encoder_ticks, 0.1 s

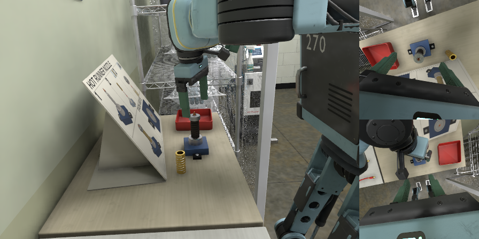R joints 107 22 -75 132 90 -104 109, 297 -61 295, 35 0 -94, 0 -100 0, 48. L joints 97 6 -95 88 95 -81 -128, 397 -55 147, -7 -8 -99, 49 87 -10, 110. Torso joints 519. Base. Camera 440 609 375, 1 -93 -38, -100 2 -6
3263,2302,1190,3554,3074,860,3287,48,3156,2120,966,3049,3131,1124,589,110,519,0,0,2048

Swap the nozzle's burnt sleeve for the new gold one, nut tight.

3264,2302,1190,3554,3074,860,3288,49,3188,2093,933,3042,3130,1128,555,110,519,0,0,2048
